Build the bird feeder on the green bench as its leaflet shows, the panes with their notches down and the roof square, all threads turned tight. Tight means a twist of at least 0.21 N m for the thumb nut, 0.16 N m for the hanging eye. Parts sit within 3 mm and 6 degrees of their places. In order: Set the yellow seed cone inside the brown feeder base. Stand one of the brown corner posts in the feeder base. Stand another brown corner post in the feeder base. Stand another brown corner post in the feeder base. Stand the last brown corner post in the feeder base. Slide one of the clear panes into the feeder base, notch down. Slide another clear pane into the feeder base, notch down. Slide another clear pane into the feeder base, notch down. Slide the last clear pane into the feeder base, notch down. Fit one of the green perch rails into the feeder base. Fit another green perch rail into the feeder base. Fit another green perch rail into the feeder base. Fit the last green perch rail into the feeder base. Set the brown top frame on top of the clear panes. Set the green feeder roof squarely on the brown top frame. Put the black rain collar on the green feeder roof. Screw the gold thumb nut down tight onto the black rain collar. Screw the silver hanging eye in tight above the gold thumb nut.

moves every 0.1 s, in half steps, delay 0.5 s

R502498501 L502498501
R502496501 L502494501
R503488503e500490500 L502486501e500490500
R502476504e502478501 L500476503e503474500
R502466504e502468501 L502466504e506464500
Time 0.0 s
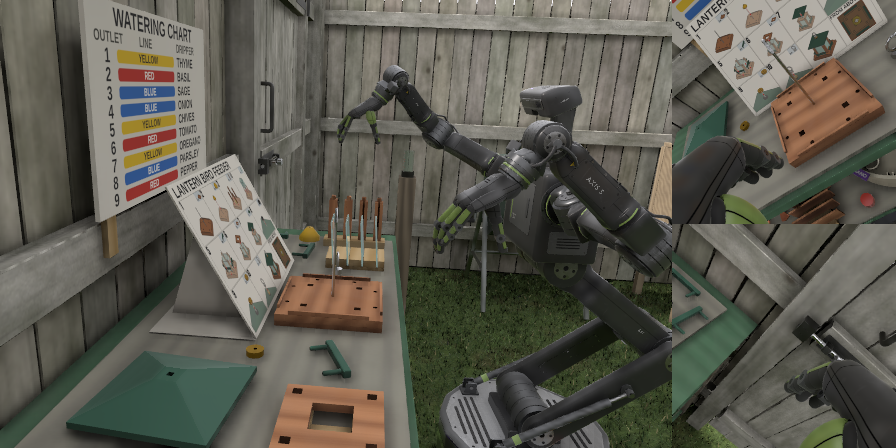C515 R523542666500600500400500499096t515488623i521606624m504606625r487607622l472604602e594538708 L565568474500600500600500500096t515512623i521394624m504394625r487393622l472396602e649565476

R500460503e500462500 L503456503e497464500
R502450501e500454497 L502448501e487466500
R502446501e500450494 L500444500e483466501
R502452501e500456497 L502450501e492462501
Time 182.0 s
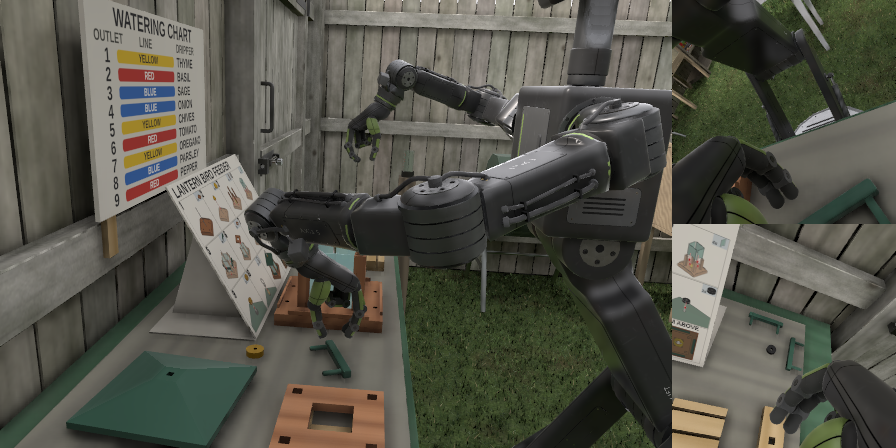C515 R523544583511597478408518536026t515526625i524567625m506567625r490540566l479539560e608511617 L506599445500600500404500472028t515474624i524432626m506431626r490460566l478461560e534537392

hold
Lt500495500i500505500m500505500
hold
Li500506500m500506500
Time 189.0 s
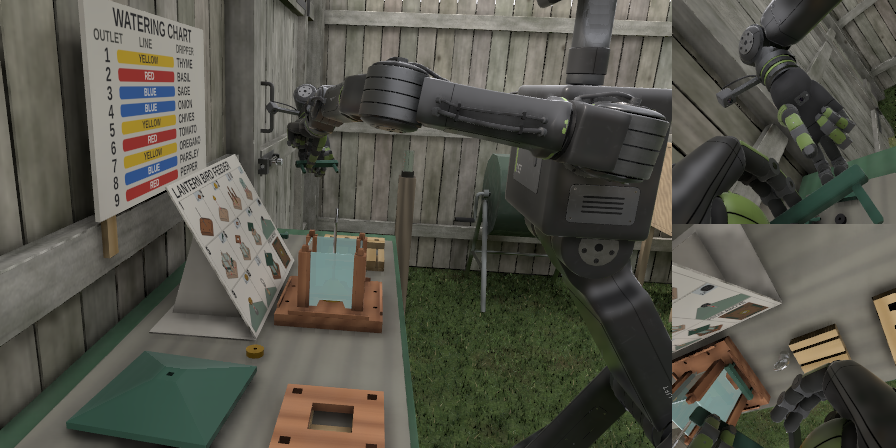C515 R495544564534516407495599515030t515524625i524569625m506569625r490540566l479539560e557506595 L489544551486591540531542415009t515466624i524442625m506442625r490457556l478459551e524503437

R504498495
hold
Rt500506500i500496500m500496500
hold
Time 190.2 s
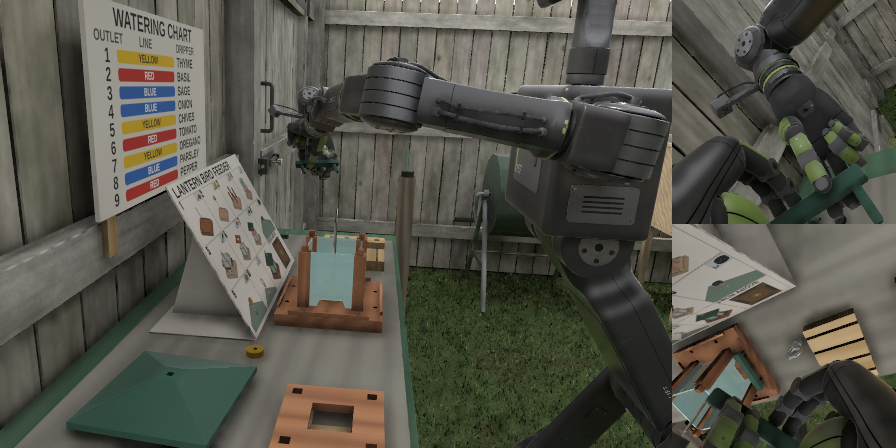C515 R498545555534514407496599514016t515532625i524563625m506563625r490540566l479539560e560504598 L489544551486591540531542415009t515466624i524442625m506442626r490457556l478459551e524503437

Rt502516495i499494497m499492497
Rr500500497l501500497
Ri499494498r500500497l500500498 Lm500510494
Rt501514495r500500497l500500498
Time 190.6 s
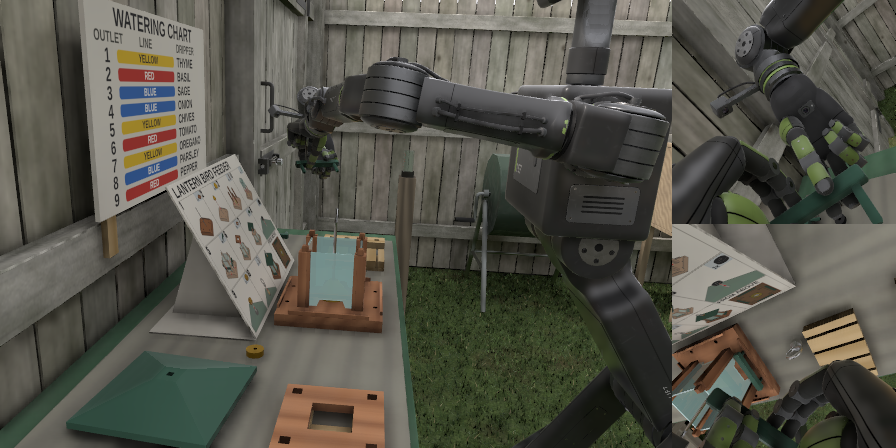C515 R498545555534514407496599514013t515534625i524561626m507562626r490540566l479539560e560504598 L489544551486591540531542415009t515466624i524442625m506442626r490457556l478459551e524503437

Rr500500497l500500498
hold
Rr500501497l500501498
hold
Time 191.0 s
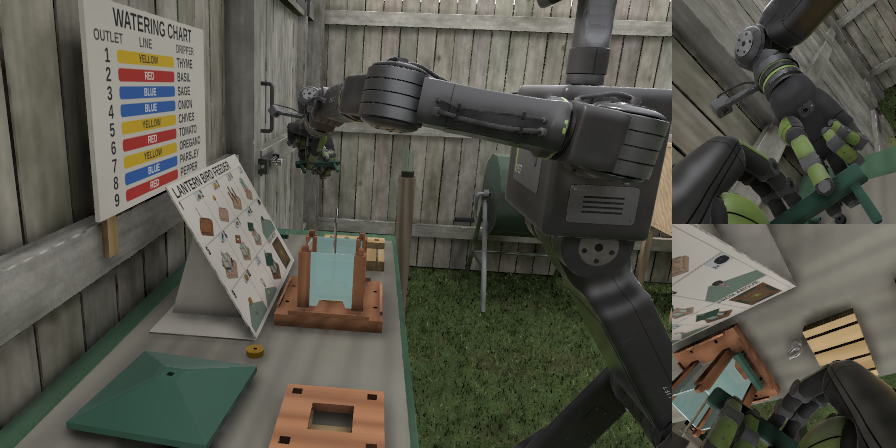C515 R498545555534514407496599514010t515535624i524561625m506561625r490540563l479539557e560504598 L489544551486591540531542415009t515465624i524442625m506442626r490457556l478459551e524503437

Rl500501498
Rr500501498l500501498
hold
Lt501487496i499506498m499508497
Rr499502499 Lt500495499i500502499m500503499
Lt500501500i500499500m500499500
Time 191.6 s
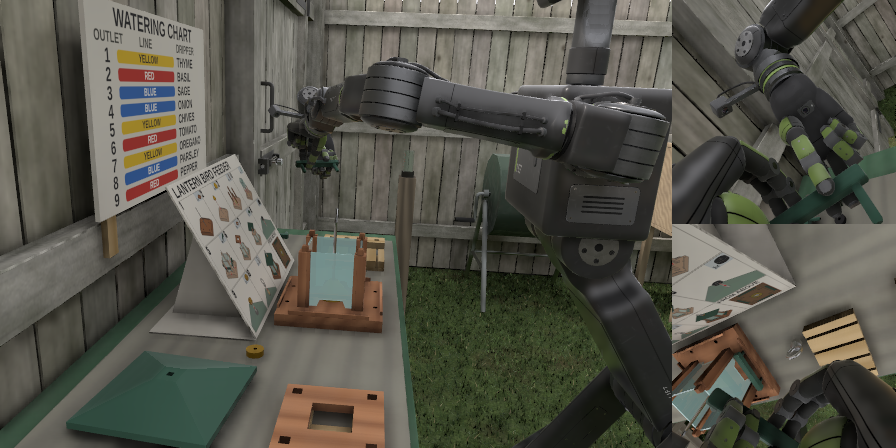C515 R498545555534514407496599514010t515536624i523561625m506561625r490541557l478541552e560504598 L489544551486591540531542415009t515465624i524442625m507441625r490457556l478459551e524503437

Lt500503500i500497500m500497500
Lt500505500i500495500m500495499
Lt500508500i500492500m500492499r500500503l500500503
Lt500505500i500495500m499495500r500501504l500501503
Lr500502507l501502505
Rt501512496i499493497 Lr500501504l500501503
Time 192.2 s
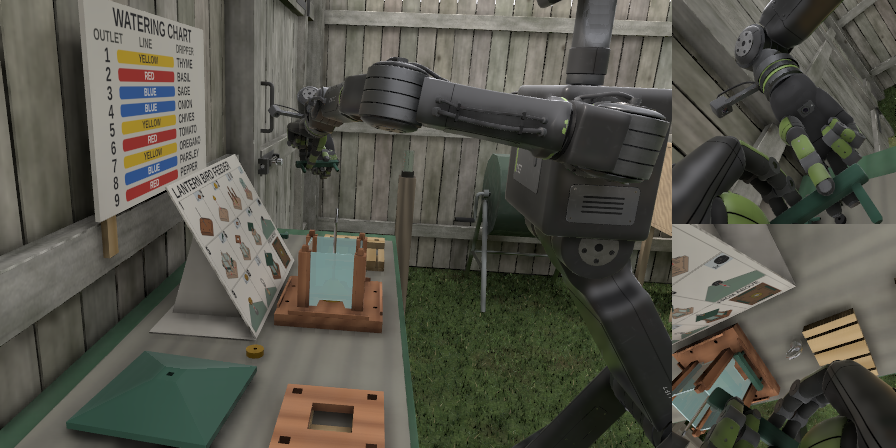C515 R498545555534514407496599514010t515536624i523561625m506561625r490543556l478541551e560504598 L489544551486591540531542415012t515467624i524440625m507440626r490457556l478459551e524503437

Lr500499503
Lr500500502l500500502
Lr500500502
L504494495
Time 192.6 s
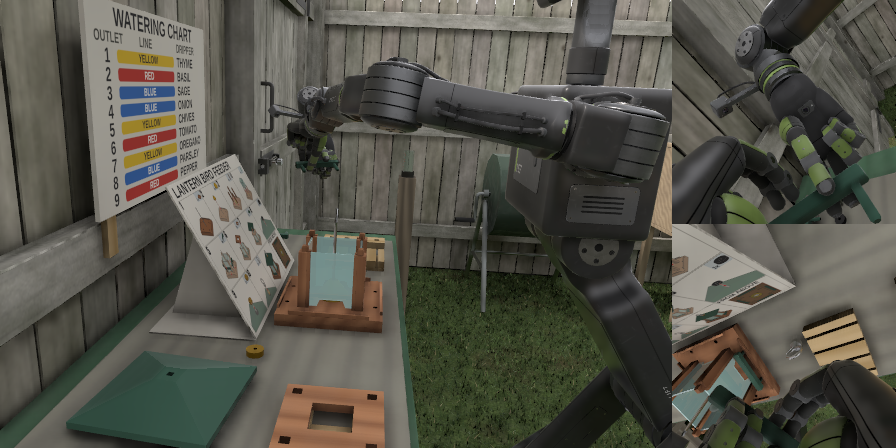C515 R498545555534514407496599514010t515536624i523561625m506561626r490543556l478541551e560504598 L489544551486591540531542415025t515473624i524433625m507433625r490458559l478459553e524503437

L507478488r500501501l500500502
L510462482r500501501
L512456479r500501501l501500501
L511460481l501501501
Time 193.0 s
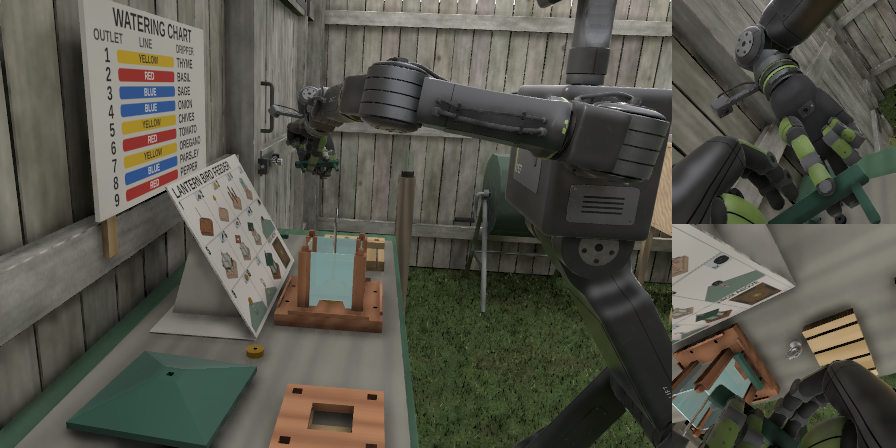C515 R498545555534514407496599514010t515536624i523561625m506561626r490543556l478541551e560504598 L489544551486591540531542415026t515474624i524433625m506433625r490459564l478460557e524503437

L507476488
hold
hold
L504498498
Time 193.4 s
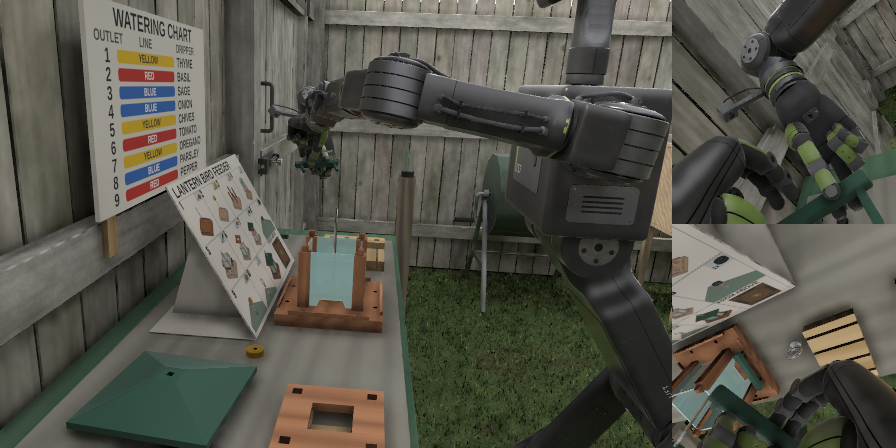C515 R498545555534514407496599514010t515536624i523561625m506561626r490543556l478541551e560504598 L490540549486591540531542415026t515474624i524433625m506433625r490460565l478460559e524501435

R504498495499498502500 L505496491
R503496484499490507500t500512496i499493498m500492496 L510494464500494497500
R500496472500480513500 L512494432497486495500
R499496457499474517500 L514492405495480493500
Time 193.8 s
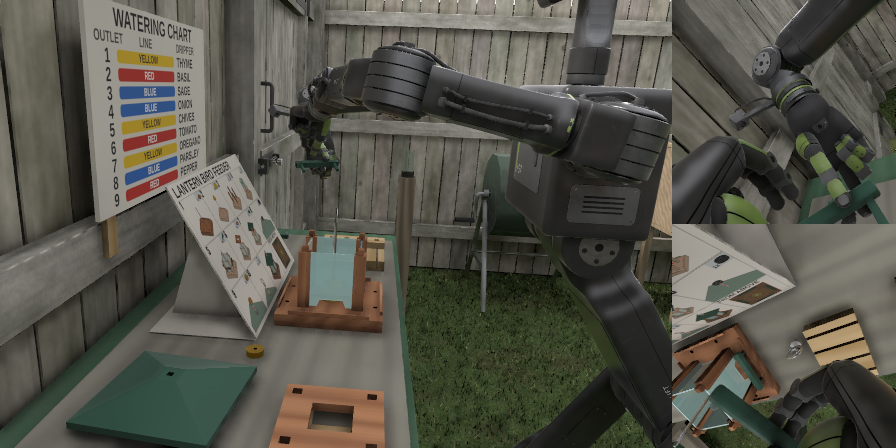C515 R498545555534514407496599514010t515536624i523561625m506561626r490543556l478541551e560504598 L491535547485591540531542415026t515474624i524433625m506433625r490460566l479461560e524498433

R499496452496470520500 L517492392494476492500e518468416
R500496453498468522500 L519492390494476492500e524472416
R499496455498468522500 L519492390494476492500e527480415
R499496455496468523500 L519494390492476491500e531484416
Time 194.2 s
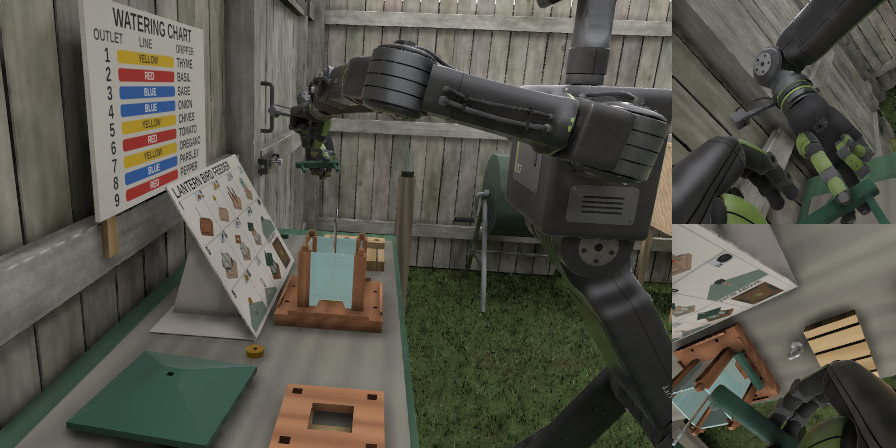C515 R498545554537514408494599513010t515536624i523561625m506561625r490543556l478541551e559505597 L491535544486591539533542415026t515474624i524433625m506433625r490460566l479461560e524497430

R500496453496468523500 L517494389493476489500e537486419
R501496452498468522500 L517492389493476489500e542490418
R501496452498470522500 L519492390492476491500e546494424
R500496453498470522500 L518492388492476491500e550498425
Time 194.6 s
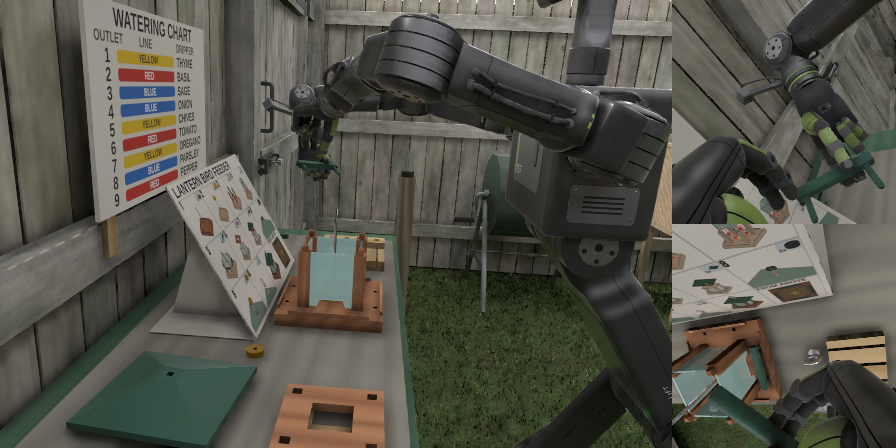C515 R498545544556520419475597507010t514536624i523561625m506561625r490543556l478541551e553504591 L494534519484593532550536421026t515474624i524433625m506433625r490460566l479461560e530490406

R502494454498468522500 L518492388492476491500e554502426
R501494452495468522500 L517492389492476491500e558504431
R501496452495468522500 L516494391492476491500e560508435
R502496454498468522500 L516494391494476492500e563514438
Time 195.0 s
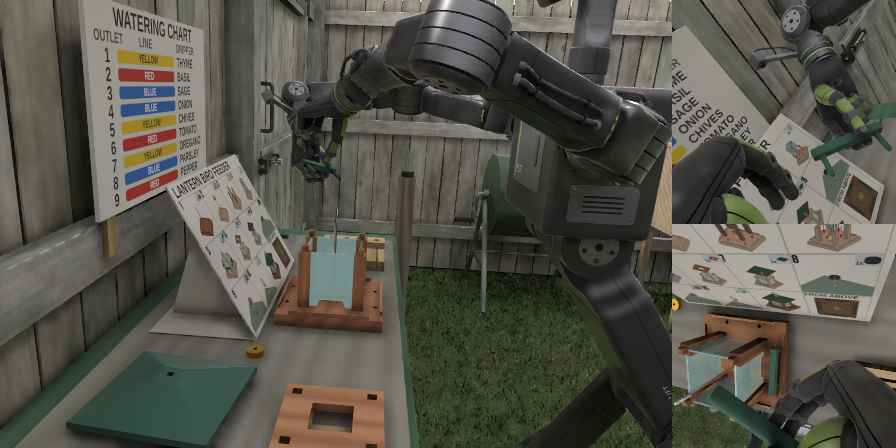C515 R498545535570529434459591497010t514536624i523561625m506561625r490543556l478541551e549504586 L497532496485596525566529431026t515474624i524433625m506433625r490460566l479461560e539487388

R502494454498470522500 L517494389492478491500e564520442
R503496456498470522500 L519494390492478491500e564524449
R504496454496468523500 L517492392492476491500e563528453
R503494456496468523500 L516492394492476491500e560530459
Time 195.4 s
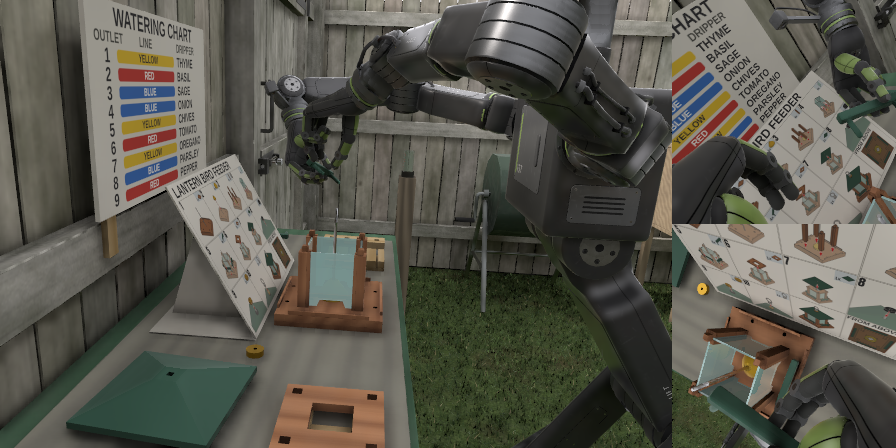C515 R498544527577538449449585485010t514536624i523561625m506561625r490543556l478541551e546503582 L500531474486597519578522442026t515474624i524433625m506433625r490460566l479461560e548488376

R503496456496470520500 L516492391493476489500e558536465
R503496456496470520500 L516492391493476489500e557536469
R506496455498468522500 L516492391492476491500e552536476
R505494457496468523500 L515492392492478491500e548534480
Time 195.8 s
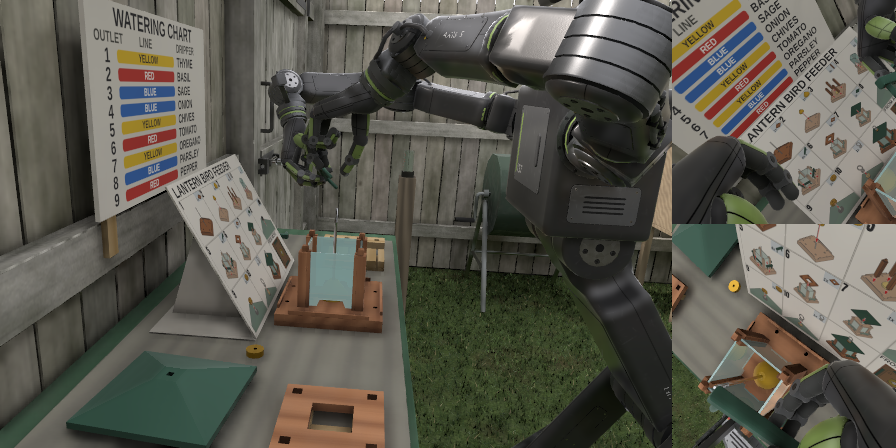C515 R498544517580551470441574468010t514536624i523561625m506561625r490543556l478541551e541501574 L503530447489599512589515458026t515474624i524433625m506433625r490460566l479461560e567494360

R505494457495468522500 L514492397494478492500
R506496458498468522500 L514492415494480492500
R506496458498470522500 L511494437494486495500
R506496458495470522500 L507494467
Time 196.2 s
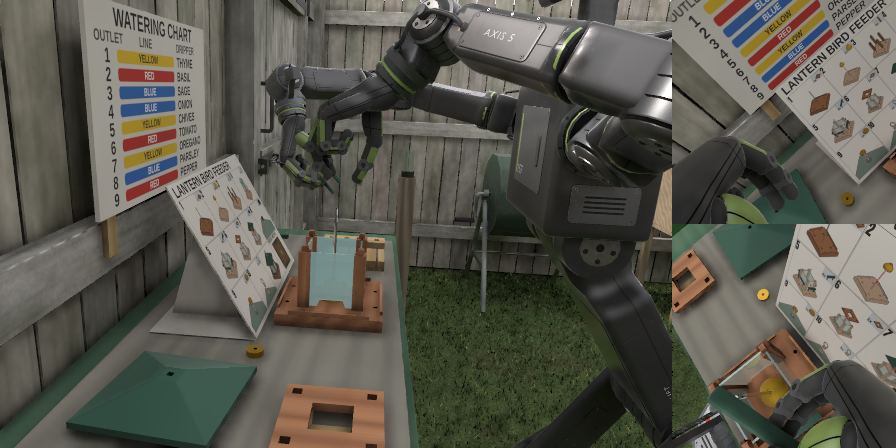C515 R498544507577563487440563451010t514536624i523561625m506561625r490543556l478541551e539500567 L506529422495600506597507475026t515474624i524433625m506433625r490460566l479461560e580503353

R506496458495468522500e493490471 L502496491498498499500
R506496458496468523500
R506496458496468523500
R508498460496470520500 L503498503
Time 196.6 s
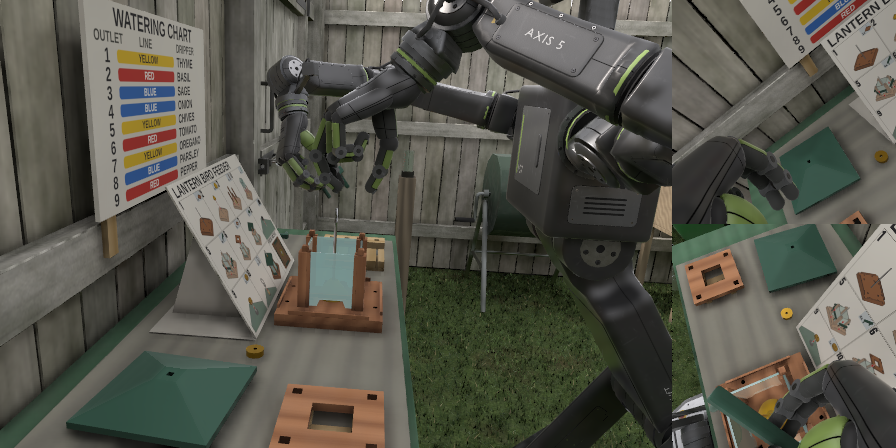C515 R498544499568573502444554437010t514536624i523561625m506561625r490543556l478541551e537499562 L509528403499600502599501489026t515474624i524433625m506433625r490460566l479461560e586508351

R508500460496470520500
R508506460498468522500t501511497
R508512460496468523500
R508520462495468522500
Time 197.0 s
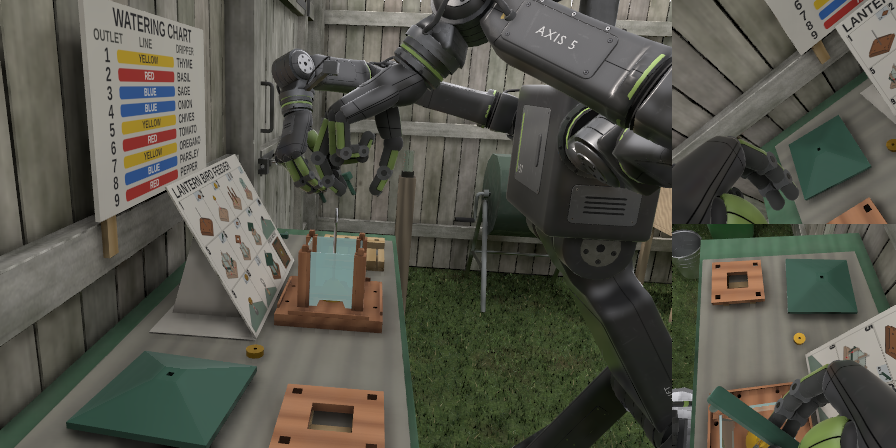C515 R498544490553584514452543423010t514536624i523561625m506561625r490543556l478541551e536497557 L509527399500600501600500492026t515474624i524433625m506433625r490460566l479461560e588509350

R507530464495468522500e495508481
R507550467496470520500
R507572472497474519500
R507594485498480514500
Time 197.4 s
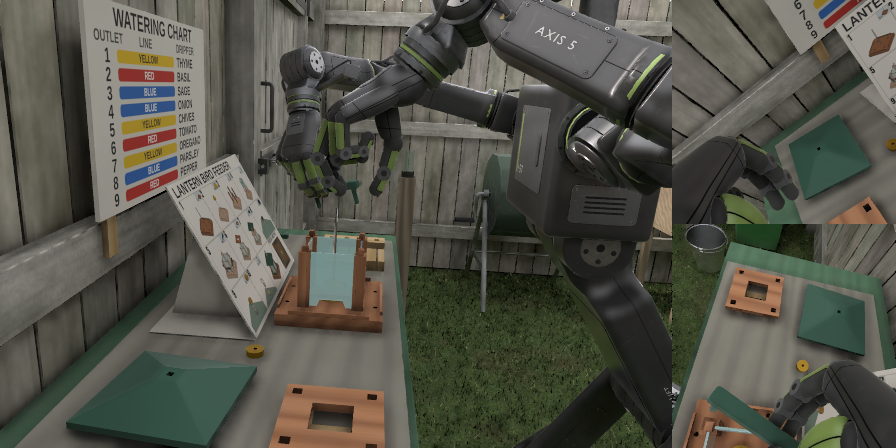C515 R498546480532592524468534412010t514536624i523561625m506561625r490543556l478541551e534498550 L509527399500600501600500492026t515474624i524433625m506433625r490460566l479461560e588509350

R505604497498486512500e494552500
R504610501496490507500e496554499
R503606503498492506500
R503588503498492506500
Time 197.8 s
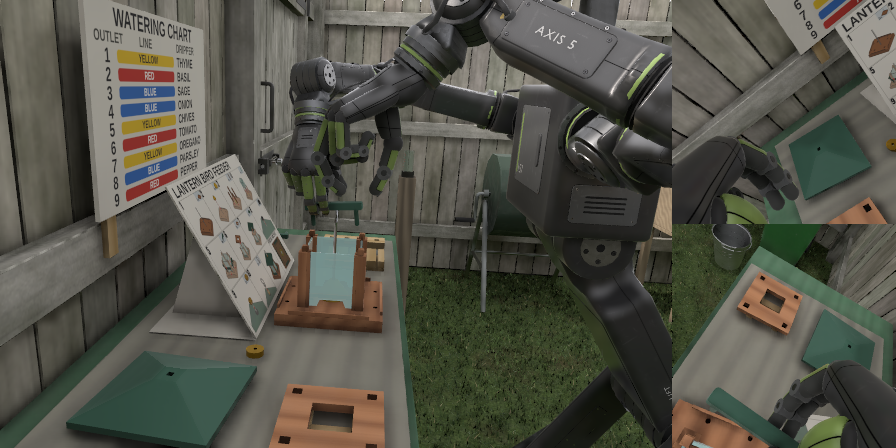C515 R498555472512596527485528405010t514535624i523561625m506560625r490543556l478541551e533502547 L509527399500600501600500492026t515474624i524433625m506433625r490460566l479461560e588509350

R504564501499494504500
R503534503
hold
hold
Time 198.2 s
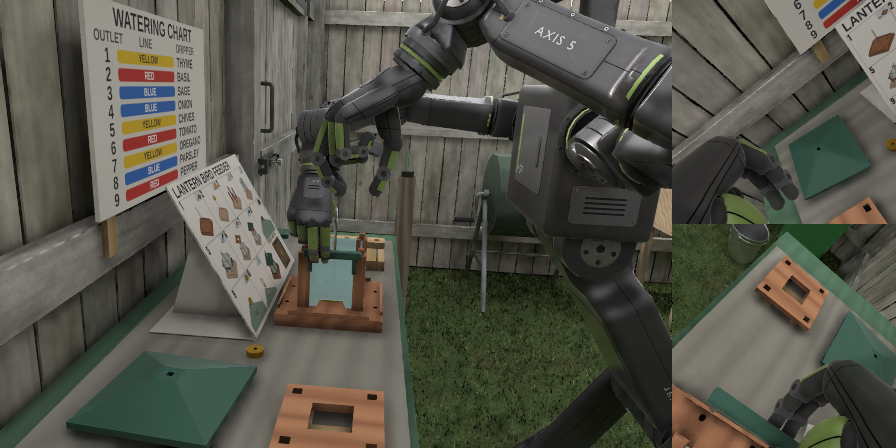C515 R499579470502597526493526404010t514535624i523561625m506560625r490543556l478541551e532514547 L509527399500600501600500492026t515474624i524433625m506433625r490460566l479461560e587509351

hold
hold
hold
R502496504 L502496504
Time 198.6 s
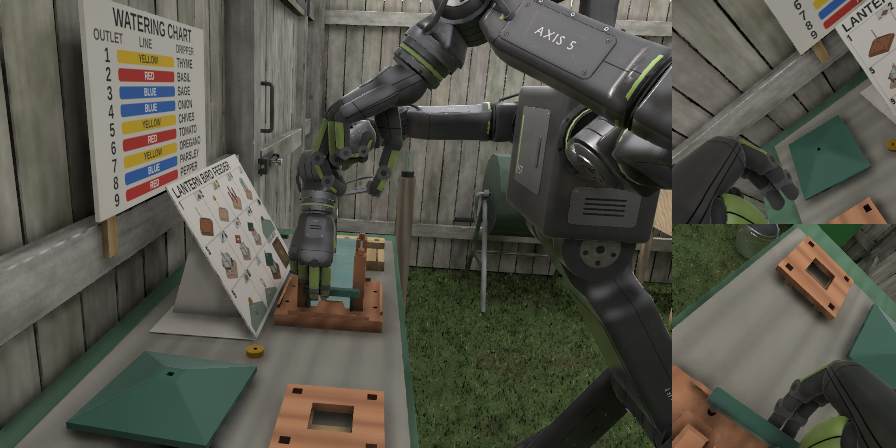C515 R499591470499597526496526403010t514535624i523561625m506560625r490543556l478541551e532520546 L509527399500600501600500492026t515474624i524433625m506433625r490460566l479461560e587509351

L500496506
hold
R500498503
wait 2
R503498503499502502500
